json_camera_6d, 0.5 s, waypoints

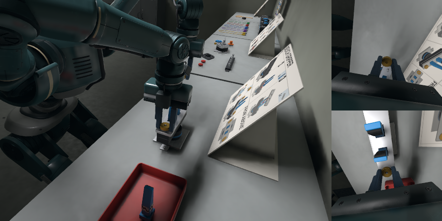R -1 39 558, -7 85 53, 94 23 -24, 26. L 58 -123 709, -6 85 53, 96 20 -21, 26. Base. Camera 428, 7 -84 -54
{"right": {"position": [-0.001, 0.039, 0.558], "rotation": [0.323, -0.485, 0.813, 0.944, 0.226, -0.240], "gripper": 0.026}, "left": {"position": [0.058, -0.123, 0.709], "rotation": [0.289, -0.494, 0.820, 0.955, 0.203, -0.214], "gripper": 0.026}, "base": [0.000, 0.000, 0.000]}

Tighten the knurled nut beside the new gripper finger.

{"right": {"position": [-0.001, 0.038, 0.558], "rotation": [0.316, -0.487, 0.814, 0.946, 0.223, -0.235], "gripper": 0.041}, "left": {"position": [0.058, -0.124, 0.709], "rotation": [0.289, -0.494, 0.820, 0.955, 0.204, -0.214], "gripper": 0.001}, "base": [0.000, 0.000, 0.000]}
